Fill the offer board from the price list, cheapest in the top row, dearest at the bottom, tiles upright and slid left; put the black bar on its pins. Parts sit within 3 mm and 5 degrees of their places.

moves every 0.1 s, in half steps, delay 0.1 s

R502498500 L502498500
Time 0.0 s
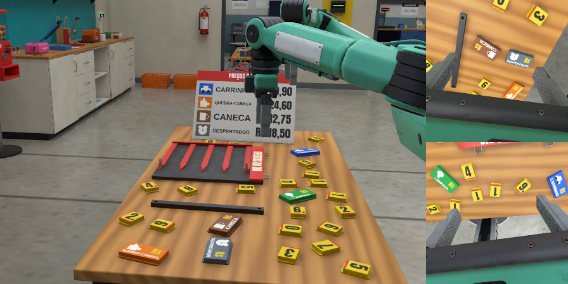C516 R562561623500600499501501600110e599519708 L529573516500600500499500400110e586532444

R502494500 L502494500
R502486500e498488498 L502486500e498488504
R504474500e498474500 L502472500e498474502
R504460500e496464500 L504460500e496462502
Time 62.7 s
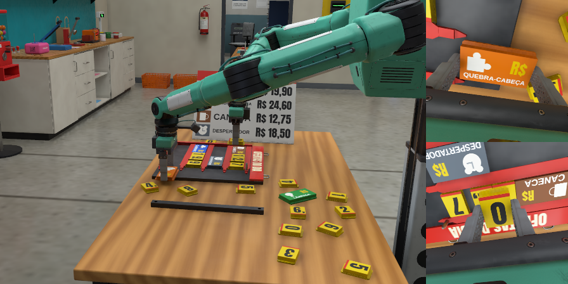C516 R521619646500600500511500599039e557538729 L465635608500600500490500401099e522547541

L507498563
L511498573
L511498573
L511498573
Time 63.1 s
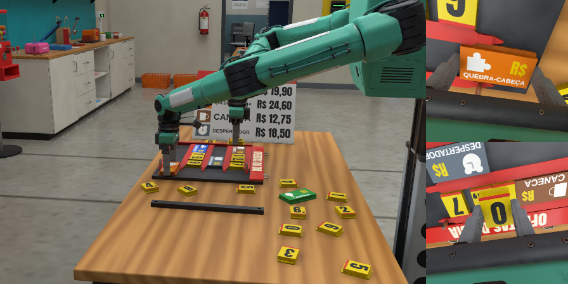C516 R521619647500600500511500599039e557538729 L466635622501600500490500401105e523548555

L511498571
L511496571
L509494565
L507476539
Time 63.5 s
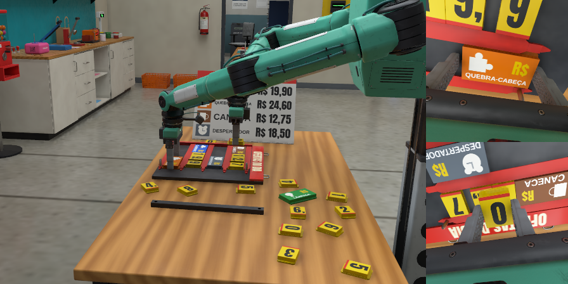C516 R521619646500600500511500599039e557538729 L468635638501600500490500401105e526548572

L506456506500498502500
L508440479500494502500
L515440463500488500460
L525460440500476500460
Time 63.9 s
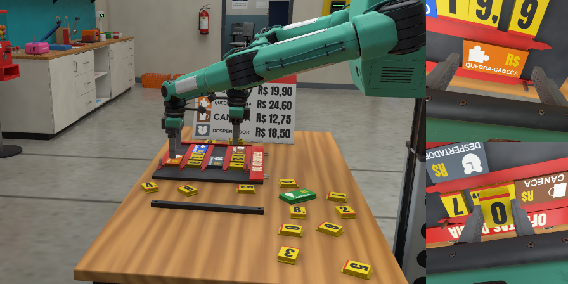C516 R521619646500600500511500599039e557538729 L469624636500600500494500400100e522542563

L536480420500466500460
L547494401500458498480
L552496390500454498500
L555498384500452498500
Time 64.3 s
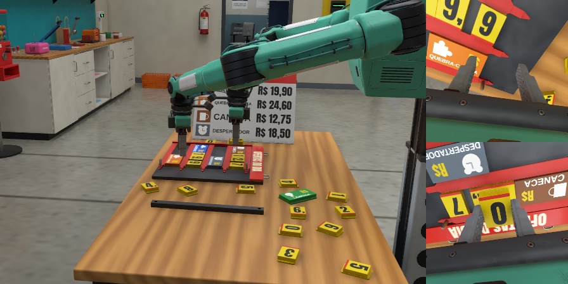C516 R521619647500600499511501599039e557538729 L478622617500600500523500403058e520540538

L557498386500450500500
L561498386500450500500
L562498388500450498500
L562498388500450498500
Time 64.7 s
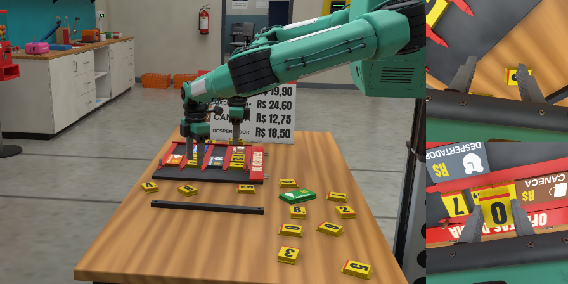C516 R521619646500600500511500599039e557538729 L492622590499600500560500420058e526539511

L562500388500450498500
L564500390500450498500
L566500391500450498500
L566500393500452500500
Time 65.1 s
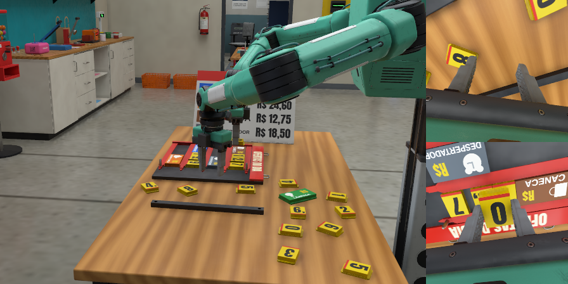C516 R521619646500600500511500599039e557538729 L505622566500600501585501447058e538538487

L568500395498452500500e571484411
L570500397498450498500e576480415
L570500397500450498500e584482422
L572500399500452500500e592480425
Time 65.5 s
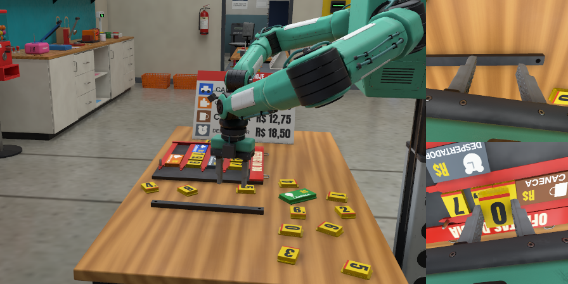C516 R521619646500600500511500599039e557538729 L517622546500600500597500477058e556534468

L574500399500452500500e595474431
L576502399500452498500
R500500500 L575502401498452498500
R487500489 L575502403498452500500
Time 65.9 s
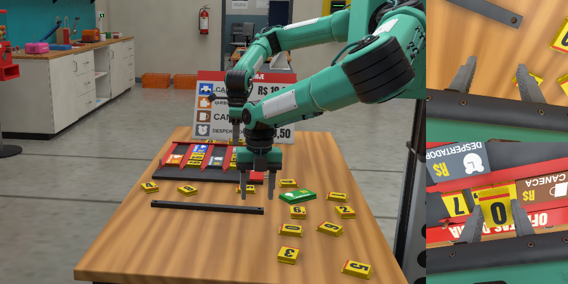C516 R521619646500600500511500599039e557538729 L533623524500600500599500513058e578527454

R472502474 L577502405500450500500
R455504459 L579502406500450500500
R444506446 L579502406500452500500
R431506435 L581504406500452500500
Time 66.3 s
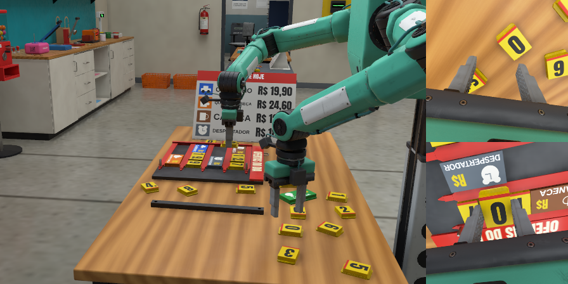C516 R512620637500600500511500599039e551540719 L550623504500600500588500548058e602517446

R421506428 L581504408500452500500
R417506424 L583504410500452500500
R417508424 L583504412498452500500e586452504
R427508432 L576502421498458500500e578462508
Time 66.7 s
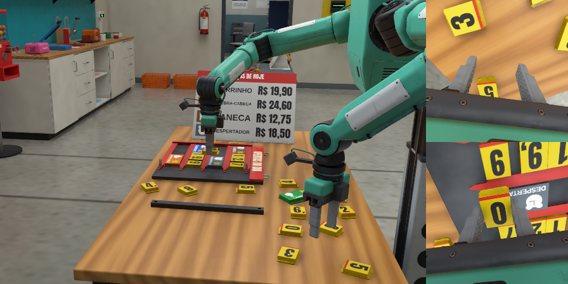C516 R492623619501600500511500599039e542542698 L569625481500600500562500579058e622505446

R440508443 L565502435500464500500
R457506459 L550502454500474500500
R470506474 L532500470500482500500
R485502489 L517498487
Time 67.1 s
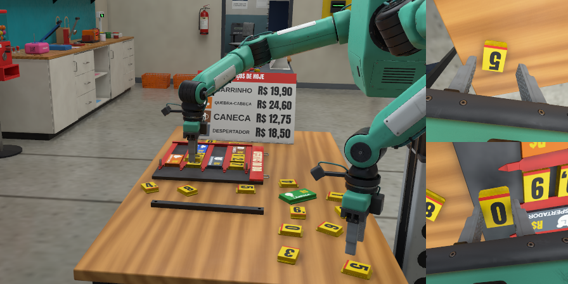C516 R484624611500600500511500599039e539544683 L577625472499600500548500588058e632499447

hold
hold
L502498502
hold
